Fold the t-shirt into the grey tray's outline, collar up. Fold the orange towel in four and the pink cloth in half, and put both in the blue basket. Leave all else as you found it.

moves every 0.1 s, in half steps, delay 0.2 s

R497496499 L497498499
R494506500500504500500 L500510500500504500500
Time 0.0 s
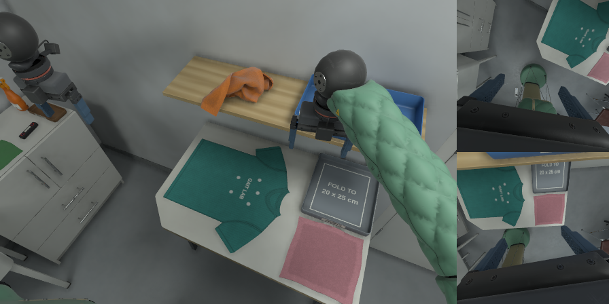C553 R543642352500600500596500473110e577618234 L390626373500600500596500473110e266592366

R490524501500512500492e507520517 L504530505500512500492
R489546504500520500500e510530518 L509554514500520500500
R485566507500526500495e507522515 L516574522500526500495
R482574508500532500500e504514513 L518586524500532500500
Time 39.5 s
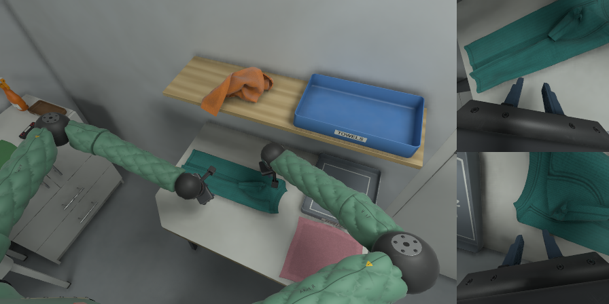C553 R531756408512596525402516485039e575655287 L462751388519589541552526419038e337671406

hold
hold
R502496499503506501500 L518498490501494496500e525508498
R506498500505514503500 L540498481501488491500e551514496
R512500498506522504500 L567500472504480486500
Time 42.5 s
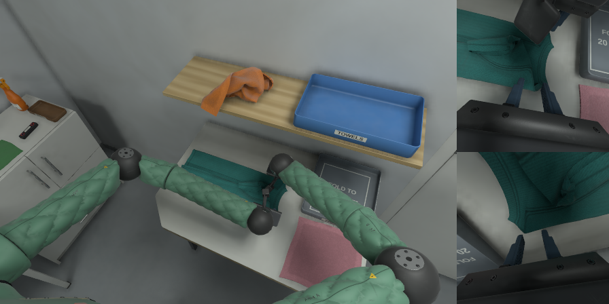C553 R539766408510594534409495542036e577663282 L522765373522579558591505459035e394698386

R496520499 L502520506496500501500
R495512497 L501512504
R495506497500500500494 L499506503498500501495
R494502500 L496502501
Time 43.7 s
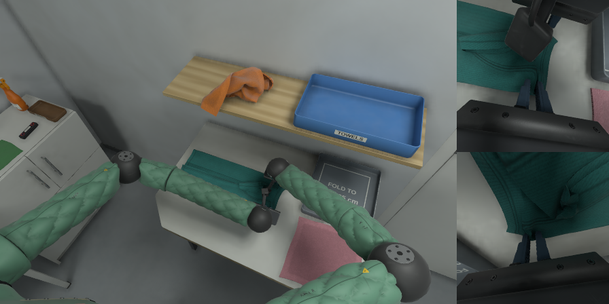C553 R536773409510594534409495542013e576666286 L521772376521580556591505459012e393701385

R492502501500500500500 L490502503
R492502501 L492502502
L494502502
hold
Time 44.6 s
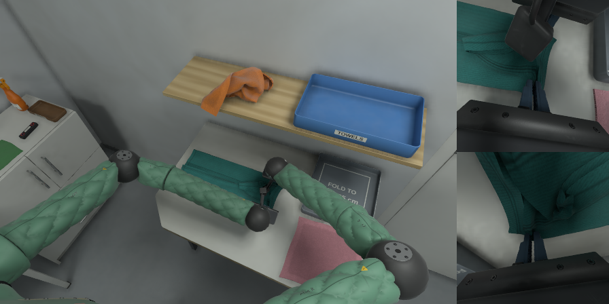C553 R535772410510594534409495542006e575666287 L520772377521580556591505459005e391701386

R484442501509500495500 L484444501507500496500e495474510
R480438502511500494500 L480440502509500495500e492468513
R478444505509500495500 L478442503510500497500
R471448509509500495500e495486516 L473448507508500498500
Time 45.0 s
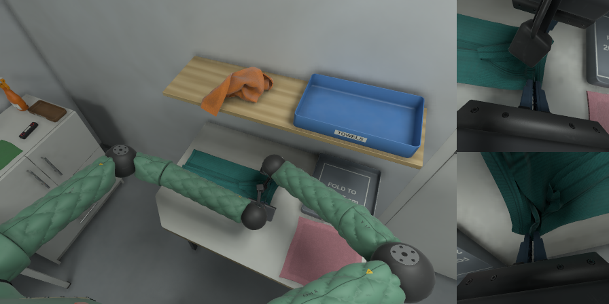C553 R532763411513591539409495541005e576664284 L517763378523577559591504459004e389697389

R468452512509502495500 L468452512505500496500
R463456514507502496500 L463456514505500496500
R461458515505500496500 L460460513506500498500e471480516
R457460516505500496500 L457460516506500498500e466476517
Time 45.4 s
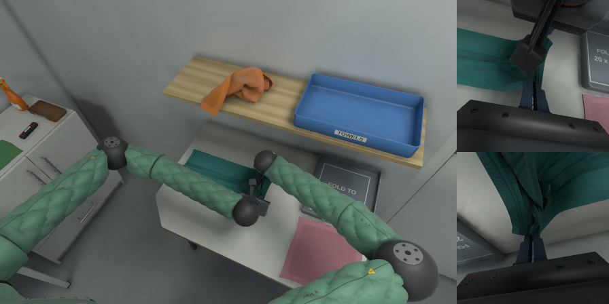C553 R526753413516588545409496542005e576660285 L511752380525573563591504459004e384691393

R457464516506500498500 L457462516505500496500e465482515
R455468517506500498500 L455468517505500496500e459484517
R454468519505500496500 L451470518
R452472520505500496500 L452472520504500499500
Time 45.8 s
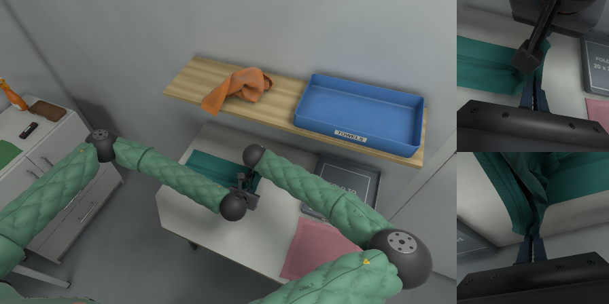C553 R517745417518586548409496542005e574658290 L502744384527570566591503459004e375685397

R450474520 L452476520
R450478520503500497500e475496548 L450478520503500497500e450488514
R452480520e474494548 L450480520e451490512
R450482520e472498549 L448482521e447494511
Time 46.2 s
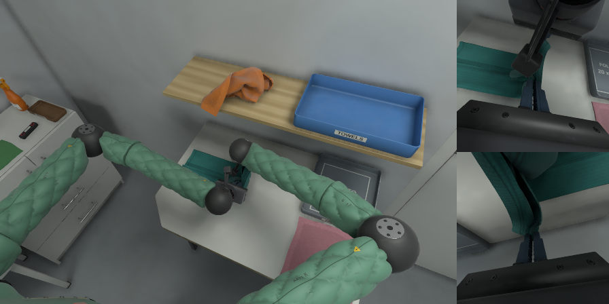C553 R507740422520584551409496542005e571657297 L492739388528568568591503459004e364682401

R450486520502500499500e472504549 L450486520e449492510
R448488521e468506552 L448490521502500499500e446494509
R448492521501500497500e468506550 L450494520e446500507
R446496522e465506553 L448496521e443502506
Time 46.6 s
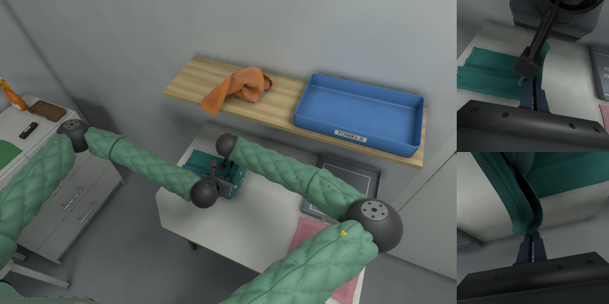C553 R496737427521583552409497542005e566655306 L481736393529567568591503459004e352678404

R447498524 L446498522497500499500e442500504
R449498523498500501500 L447500524e438500503
R448502521 L449502523e444502501
R448504521498500501500 L450504522498500501500e446500501
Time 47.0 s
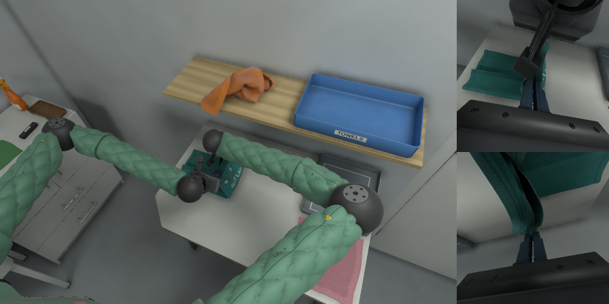C553 R485737432522583552409498542005e559655316 L469736399530567568591502459004e339677405

R449506523 L449506523e443500499
R450506522497502499500 L449508523498502501500
R448512521496500499500 L448512521496502501500
R450518522496500501500 L450516520496500501500
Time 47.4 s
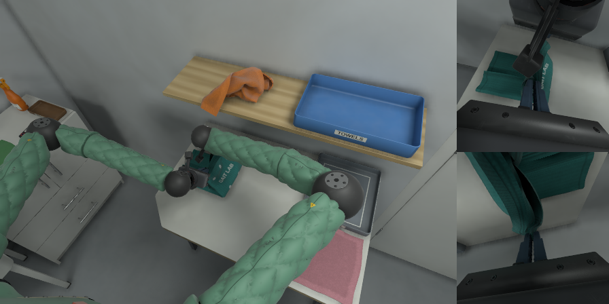C553 R474738437521584550409498542005e552656326 L459738404530568567591501458004e327676405

R454520521496500501500 L454520521496500501500e454506494
R456522520494500502500 L456526520496500501500e456506493
R456526520494500502500 L456528520494500502500e455512491
R457530518494500502500 L458532520494500502500e457516491
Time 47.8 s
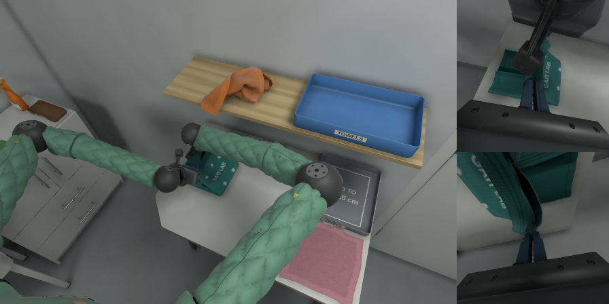C553 R464743442521586547409499542005e544659335 L448742409530570565591501458004e314677404

R461532517494500502500 L461534517494500502500e463516491
R465536515493500504500 L465536515492500502500e472512492
R469542514491500505500 L469540516492500502500
R476546512491500505500e459532530 L475546512493500504500
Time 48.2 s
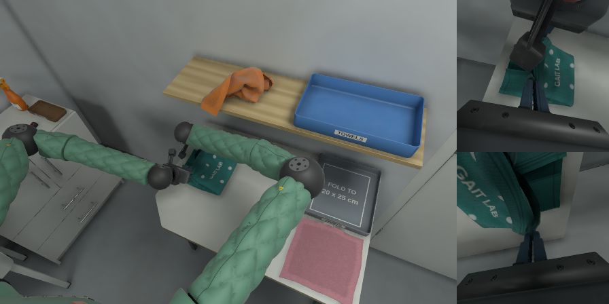C553 R455750447520589542409500542005e535663342 L439750414529574561590500457004e305679402

R482546510491500505500e461532527 L482550508491500505500
R485546507491500505500 L487548506490500503500
R490542503492500502500 L491540505492500502500
R494532500494500502500 L494532502495500504500
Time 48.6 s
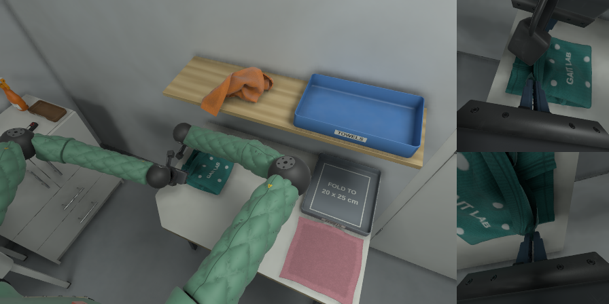C553 R450761450516592535410500543005e528668347 L434761417527578556590500457004e300682401

R498520501497500503500 L498522501
R499508498 L499510498498500501500
R501502497 L499502498
R501498497500500500500
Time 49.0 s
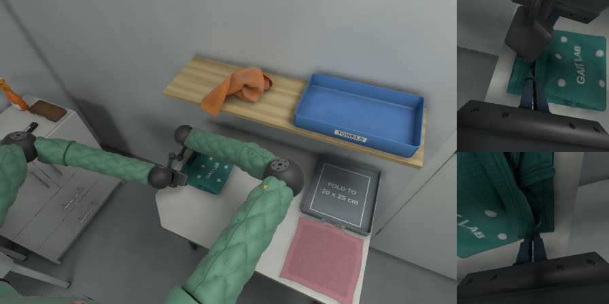C553 R448768451515594532410500543005e525673349 L433767418525580554590500457004e300686400

hold
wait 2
R504498499
hold
R503498497
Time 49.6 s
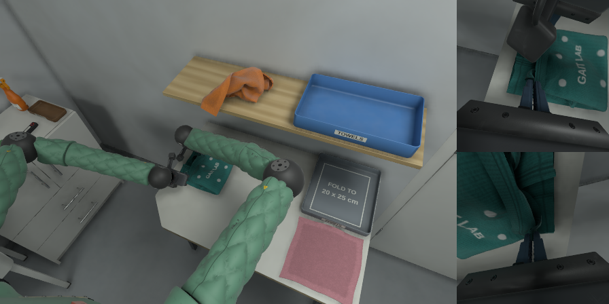C553 R448768450514594531410500543005e525674349 L433768418525581553591500457004e299686400

hold
hold
hold
hold
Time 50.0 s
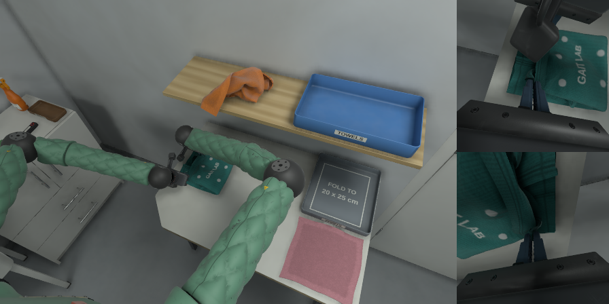C553 R449768450514594531410500543005e526674349 L433768418525581553591500457004e299686400

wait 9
R501498497500500500540 L501498497500500500540
R499498498500500500540 L501498497500500500540
R499498498500500500540 L501498497500500500540
R501498497500500500540 L499498498500500500540
R501498497500500500520 L499496498500500500521e505496503
hold
hold
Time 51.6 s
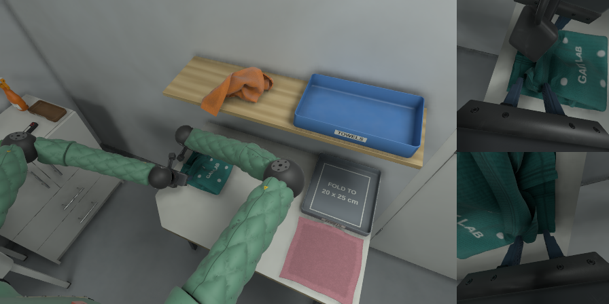C553 R449769450514594531410500543049e526674349 L433768418525581553591499458044e299686400

hold
R499494498
R497486497 L497488497
R494476496 L494476496
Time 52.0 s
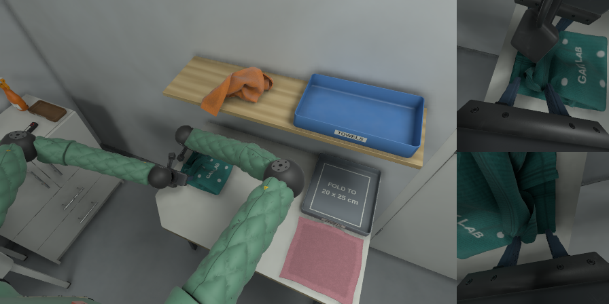C553 R449769450515594531410500543050e526674349 L433768418526581553591499458050e300685400

R492472494 L492472494
R492470494 L492472494
R492472494 L494472494
R494474496 L494472496e499484503
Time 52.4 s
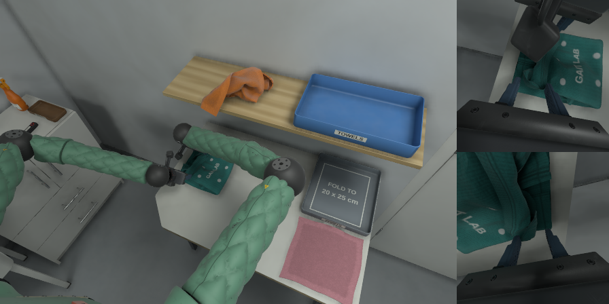C553 R447764450514594531410500543050e526672349 L431764417525581553591499458050e298683400

R497484497 L497482497
R499492498
hold
hold
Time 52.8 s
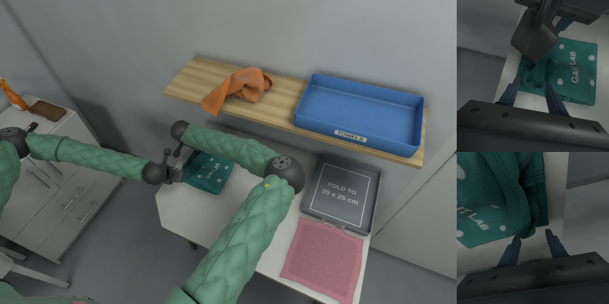C553 R446760449514594531410500543050e526670349 L430759417526581553591499457050e296680400

hold
hold
R501494496 L503498497
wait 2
L501496497
hold
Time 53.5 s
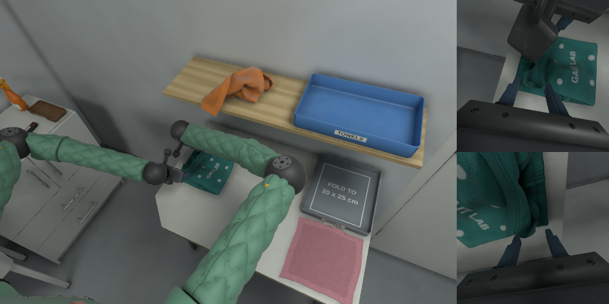C553 R446760449514594531410500543050e526670349 L431760417525581553591499458050e296680400

hold
R501498497500500500509 L504498499502500499509
R503498497498500501526 L507498502506500498527
R504498494 L510498505508500498500
R504500492498500501517 L511498509508500498534
R504502492496500501500 L512500511510500497500
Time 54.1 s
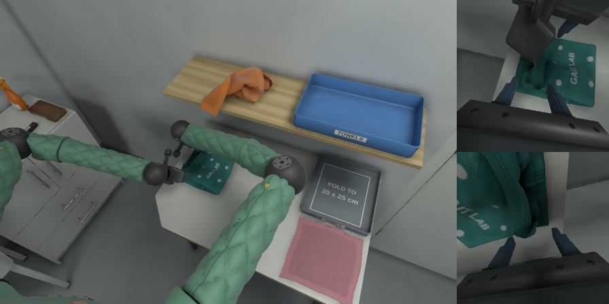C553 R447760449514594530410500543076e526670349 L432760417526579555591500458068e297681400

R502504493497500503507 L510502511511500494508
R500506494497500503500 L510506511509500495500
R499510492496500501500 L508508512509500495500
R497514490496500501500e484516509 L506512511510500497500
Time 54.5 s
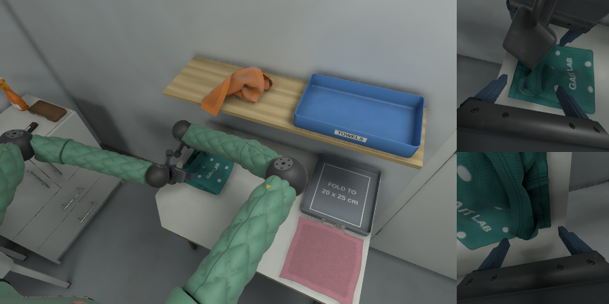C553 R447761448513595528410500543099e527670348 L434761420529574560591500458100e298683400

R493520492e484514509 L501516510508500498500
R488518495498500501500e480522511 L497514509506500498500
R485518499498500501492e475526514 L488516508504500499492
R480508504 L482508510
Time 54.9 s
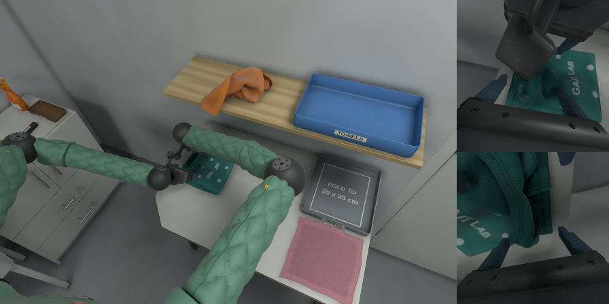C553 R446766447512596526410500543099e526671349 L435764423530570564591500458100e299687399

R475502508500500500485 L476506510500500500485
R474496510 L476498510e482498495
R474498510500500500493 L473500509500500500493e482496495
R475498508 L474500510e482496495
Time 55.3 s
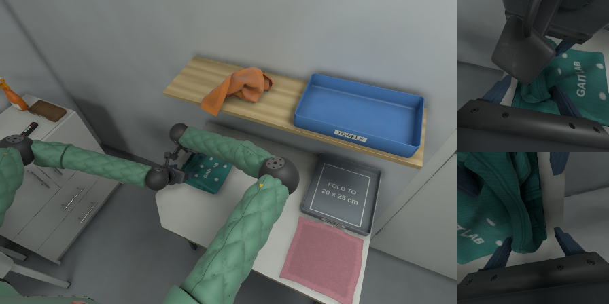C553 R441768449512596525410500543084e522674351 L431766426531569565591500457085e295688398

R476498510500500500495 L476500510500500500495e484498495
R476498510 L476500510e484498495
R474498510501500502495 L476500510500500500495
R476500510 L475500508
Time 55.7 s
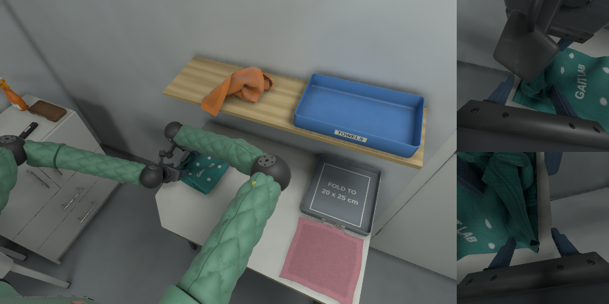C553 R436768451512596525410500543072e517675354 L425767428531569565591500457073e290687397

R478498509502500499495 L475500508500500500494
R476498510 L475500508
R478496511500500500494 L475498508501500502495
R488490508500500500500 L484490501499500503500e494490500
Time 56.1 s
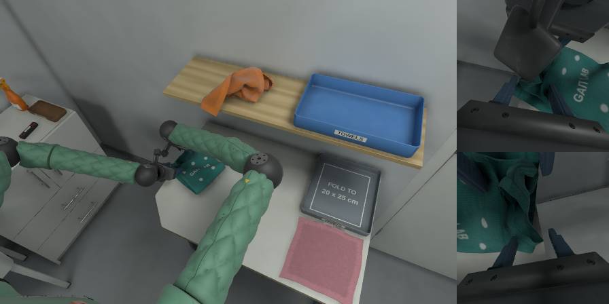C553 R431768454512596525410500543062e512676357 L420768431531569565590499457062e284686395

R497480503502500499500 L494482494496500501497e501484504
R506472500504500499500 L503474491496500501500e508484506
R510470499 L505472490495500504500
R510472497504500499500 L507474489495500504500
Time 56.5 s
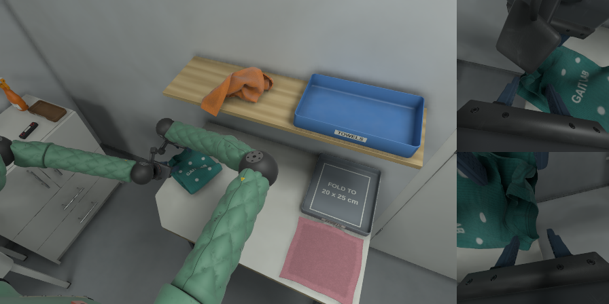C553 R428766456512596526410500543056e509675358 L416766431530571564590499457054e281684394

R510476497 L508476491496500501500
R510480497 L508482491496500501500
R508486498 L506486492
R505492496
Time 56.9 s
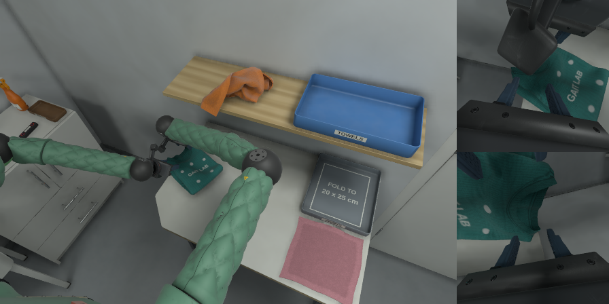C553 R429761456513595528410500543056e511672358 L417761430529573561590499457054e281680395

hold
hold
hold
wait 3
R503498497500500500497
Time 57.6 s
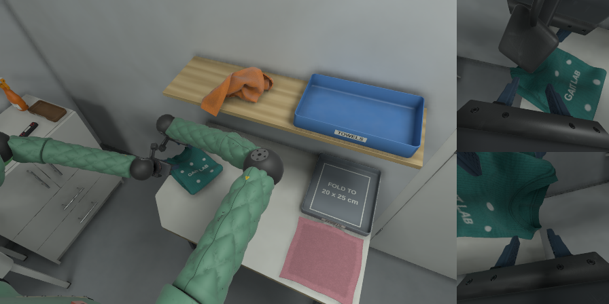C553 R430760456513595528410500543056e512671357 L418760429529574561590500457054e282679395

R512498498499504503500 L503498497497506503500
R523498499496510506500 L505498496494512506500
R533498498492518507500 L506498498488516508500
R541498497489524510497 L506500498484522509497e513466508
R541498495485524511500 L506502498483524512500
